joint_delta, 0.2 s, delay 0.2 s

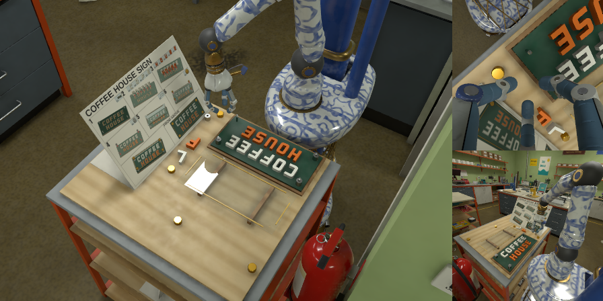R joints 58 4 18 124 11 58 -69, 325 -169 102, 5 21 -98, 93 36 12, 33, tips 0 -24 146, 22 13 146, -21 12 147. Torso joints 485. Base. Camera 1220 398 1209, -53 -33 -79, -54 84 1

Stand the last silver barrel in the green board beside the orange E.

R476574493475385417507492t500500500i499499500m501500500 B500500500
